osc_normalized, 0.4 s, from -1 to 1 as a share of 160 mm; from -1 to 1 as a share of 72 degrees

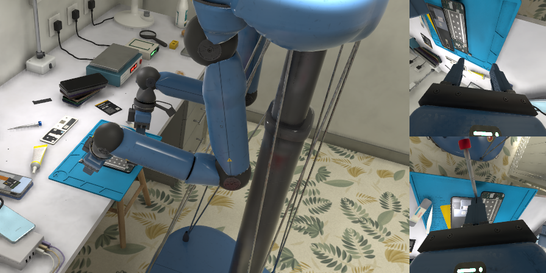R 326 -23 56, 0 23 -97, -38 90 21, 0. L 379 173 108, 42 -42 -80, 10 90 -42, 60. Base. Camera -130 1092 989, 17 -79 -59, -94 -30 13

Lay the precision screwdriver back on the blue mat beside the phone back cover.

[-0.060, 0.019, -0.042, -0.121, -0.079, 0.545, 1.00, 0.004, 0.005, -0.002, 0.000, 0.000, 0.000, -0.27, 0.000, 0.000, 0.000]
